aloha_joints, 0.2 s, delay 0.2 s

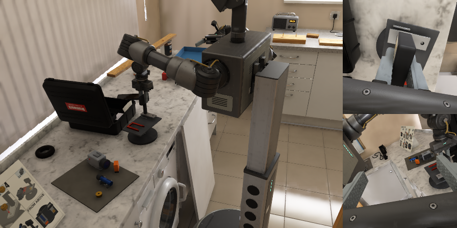R joints -3 58 35 135 -52 46 -89, 338 -275 1356, 14 99 -7, 97 -15 -17, 110. L joints 104 1 -121 82 -61 18 -98, 555 46 1107, 0 0 -100, -100 0 0, 20. Torso joints 924. Base. Camera -428 1258 1927, 48 -72 -51, -85 -53 -5
[1.813, 0.011, -2.104, 1.433, -1.072, 0.311, -1.710, 0.18, -0.045, 1.018, 0.609, 2.360, -0.915, 0.802, -1.547, 1.00, 0.924, 0.000, 0.000, 0.000]

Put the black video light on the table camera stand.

[1.797, 0.009, -2.110, 1.428, -1.064, 0.298, -1.712, 0.09, -0.045, 1.018, 0.609, 2.360, -0.915, 0.802, -1.547, 1.00, 0.924, 0.000, 0.000, 0.000]
